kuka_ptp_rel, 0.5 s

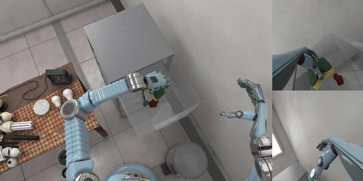R joints 48 53 24 125 65 -86 77, 547 -212 1188, 27 82 -50, 96 -23 14, 108, tips 16 23 126, 25 155 127, 7 155 127, -11 156 122, -28 156 103. L joints 67 50 -41 99 67 -71 13, 607 57 881, -14 13 -98, -73 66 19, 42, tips 16 -56 128, 25 -116 128, 6 -114 127, -11 -110 123, -28 -112 106. Torso joints 286. Camera 229 39 1899, 31 11 -94, 32 -95 0

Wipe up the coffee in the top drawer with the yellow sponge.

L: PTP_REL {A1 -2.41, A2 0.28, A3 -0.57, A4 1.17, A5 -1.13, A6 1.10, A7 0.16}
L: GRIP(27.6)
